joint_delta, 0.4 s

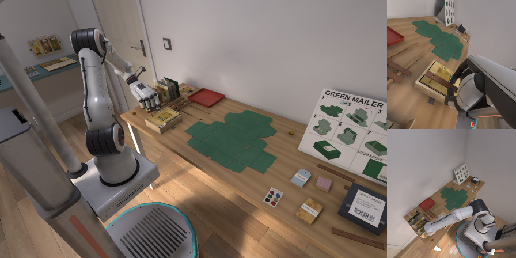R joints -47 26 102 -59 100 121, 461 248 93, 7 -6 -100, -3 -100 6, 5, tips 24 47 155, 26 82 157, 9 64 89, -15 61 79, -31 60 72. Torso joints 477. Base. Camera -144 -701 749, 55 58 -60, 66 -74 -10

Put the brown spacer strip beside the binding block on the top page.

R500505501503493506495t502512495i502489494m500500500r500500500l501500500
